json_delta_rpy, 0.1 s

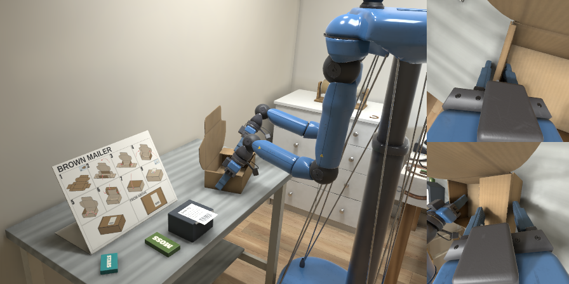R 505 -63 887, 33 58 -75, 32 -81 -48, 64. L 490 176 828, 47 29 -83, 22 -95 -21, 30. Base. Camera -23 1484 1590, 36 -85 -38, -92 -40 3

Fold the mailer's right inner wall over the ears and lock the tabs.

{"left": {"grip": 0.27}}
